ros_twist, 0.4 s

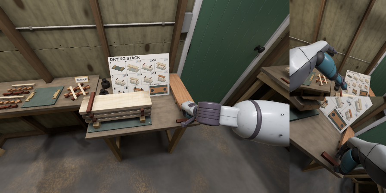R 517 -311 897, 2 -27 -96, 100 7 0, 31, tips 21 33 153, 30 84 154, 6 84 155. L 491 442 1440, 44 -73 -52, -90 -36 -26, 119, tips 21 14 152, 30 -130 154, 6 -130 154. Base. Camera 183 -8 1467, 68 -7 -73, -11 -99 0

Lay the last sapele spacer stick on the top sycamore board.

right_twist: {linear: {x: -0.001, y: 0.002, z: -0.033}, angular: {x: 0.00, y: 0.00, z: 0.00}}
right_gripper: {position: 0.031}
right_thumb: {thumb_x: 0.000, thumb_y: 0.000, thumb_z: 0.000}
right_index: {index_x: 0.000, index_y: 0.000, index_z: 0.000}
right_middle: {middle_x: 0.000, middle_y: 0.000, middle_z: 0.000}
left_twist: {linear: {x: 0.000, y: 0.000, z: 0.000}, angular: {x: 0.00, y: 0.00, z: 0.00}}
left_gripper: {position: 0.119}
left_thumb: {thumb_x: 0.000, thumb_y: 0.000, thumb_z: 0.000}
left_index: {index_x: 0.000, index_y: 0.000, index_z: 0.000}
left_middle: {middle_x: 0.000, middle_y: 0.000, middle_z: 0.000}
cmd_vel: {linear: {x: 0.000, y: 0.000}, angular: {z: 0.000}}
